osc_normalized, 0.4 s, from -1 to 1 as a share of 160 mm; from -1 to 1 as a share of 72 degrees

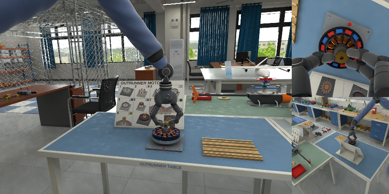R 43 -1060 84, -1 0 -100, 32 95 0, 25, tips 0 -25 159, 15 23 159, -15 23 160. Base. Camera -763 -633 441, 90 -36 -23, -38 -92 -4

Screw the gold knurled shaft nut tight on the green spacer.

[0.010, -0.001, 0.000, -0.001, -0.001, 0.621, 0.69, 0.000, 0.007, 0.001, 0.000, 0.000, 0.000, 0.000, 0.000, 0.000, 0.000, 0.000, 0.000]
